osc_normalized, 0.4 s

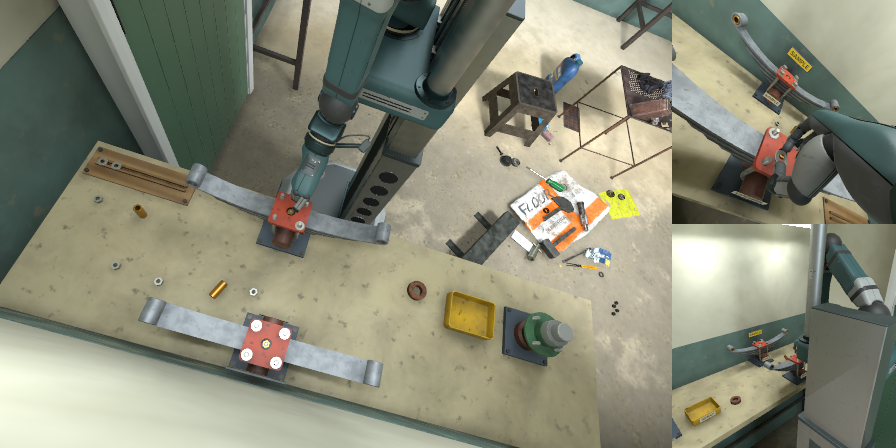R 128 385 156, 0 0 -100, 21 98 0, 9, tips 18 30 107, 18 63 108, 7 45 62. Base. Camera 112 741 866, -9 -41 -91, -95 -24 21

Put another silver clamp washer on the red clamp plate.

[-0.042, 0.006, -0.077, 0.003, -0.014, 0.057, 1.00, 0.000, 0.000, 0.000, 0.000, 0.000, 0.000, 0.000, 0.000, 0.000, 0.000, 0.000, 0.000]
